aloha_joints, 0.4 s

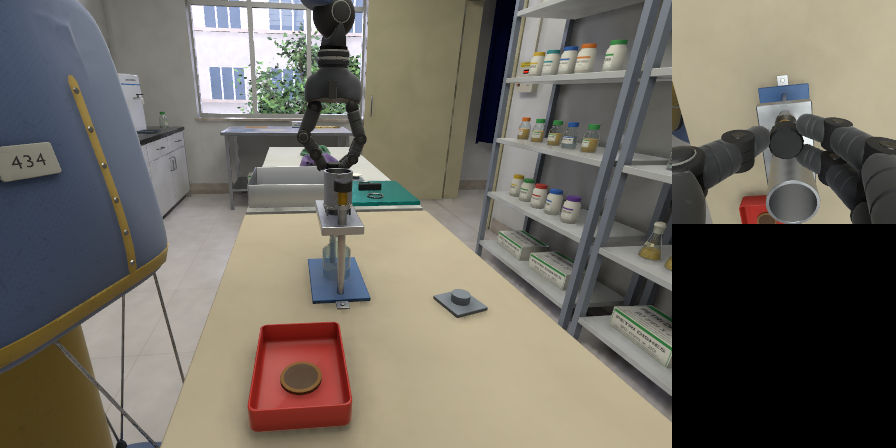R joints 137 -10 -102 107 -54 37 -156, 458 320 238, 1 0 -100, 98 19 1, 22, tips 0 -23 176, 15 20 177, -15 22 178. Torso joints 557. Base. Camera 626 -398 368, -20 92 -34, 97 22 2
[2.391, -0.181, -1.788, 1.868, -0.939, 0.645, -2.725, 0.14, 0.000, -0.023, 0.176, 0.015, 0.020, 0.177, -0.015, 0.022, 0.178, 0.557, 0.000, 0.000, 0.000]

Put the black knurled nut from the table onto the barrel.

[2.366, -0.174, -1.771, 1.862, -0.978, 0.637, -2.540, 0.04, 0.000, -0.011, 0.171, 0.015, 0.012, 0.174, -0.015, 0.009, 0.173, 0.557, 0.000, 0.000, 0.000]
